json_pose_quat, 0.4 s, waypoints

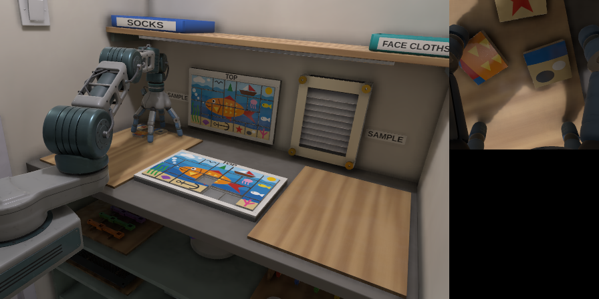R 718 129 29, 0 0 -100, 38 -92 0, 160, tips 0 -92 157, 91 0 158, 0 91 157, -91 0 158. Base. Camera -266 -631 455, 84 40 -37, 45 -89 6
{"arm": {"position": [0.718, 0.129, 0.029], "rotation": [0.000, 0.981, 0.194, 0.000], "gripper": 0.160, "thumb": [0.000, -0.092, 0.157], "index": [0.091, 0.000, 0.158], "middle": [0.000, 0.091, 0.157], "ring": [-0.091, 0.000, 0.158]}, "base": [0.000, 0.000, 0.000]}

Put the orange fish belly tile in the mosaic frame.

{"arm": {"position": [0.717, 0.131, 0.039], "rotation": [0.001, 0.981, 0.194, 0.000], "gripper": 0.150, "thumb": [0.000, -0.082, 0.158], "index": [0.083, 0.000, 0.158], "middle": [0.000, 0.082, 0.157], "ring": [-0.082, 0.000, 0.158]}}
